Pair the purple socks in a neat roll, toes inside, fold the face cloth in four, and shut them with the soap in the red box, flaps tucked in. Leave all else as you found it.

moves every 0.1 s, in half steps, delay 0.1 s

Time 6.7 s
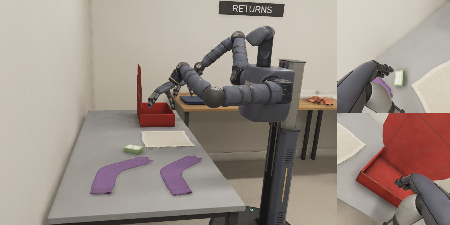C514 R528600753500600500401500484096t515488623i521606624m504606625r487607622l472604602e613502757 L492589629500600500599500516096t515512623i521394624m504394625r487393622l472396602e548562561

hold
R500494500 L500494500
R500482500e500482500 L500482500e500482500
R500466500e498464500 L502466500e500466500
R502454500e502456500 L502454500e500456500
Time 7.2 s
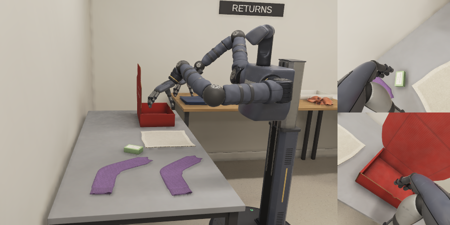C514 R528597753500600500401500484096t515488623i521606624m504606625r487607622l472604602e613500756 L492586629500600500599500516096t515512623i521394624m504394625r487393622l472396602e548560561

R502446500e506454496 L502448498e500454500
R500450500e504456498 L500450500e500454500
R500460498e500460500 L500458500e500458500
R500464498e498462502 L498464500e500462500
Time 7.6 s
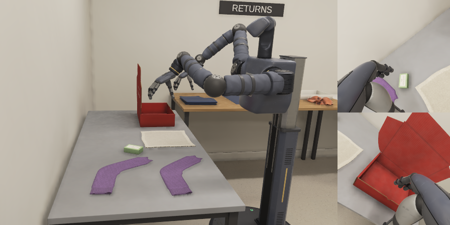C514 R528586753500600500401500484096t515488623i521606624m504606625r487607622l472604602e614490756 L492575629500600500599500516096t515512623i521394624m504394625r487393622l472396602e548550561

R500464500e498462502 L498464500e500462500
R500470500e494464504 L500472500e500466498
Re494478504 L502486500
hold
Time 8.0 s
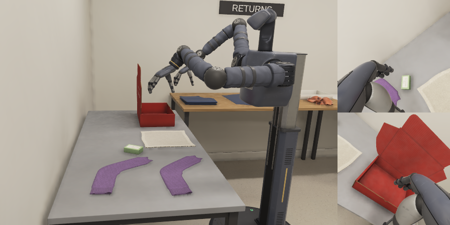C514 R528579753500600500401500484096t515488623i521606624m504606625r487607622l472604602e613482756 L492568629500600500599500516096t515512623i521394624m504394625r487393622l472396602e548541561

hold
hold
hold
R495508458500488500500t500503501i500497501m500497500r500497500l500498501 L516514477500512500500t500497501i500503501m500503500r500503500l500502501
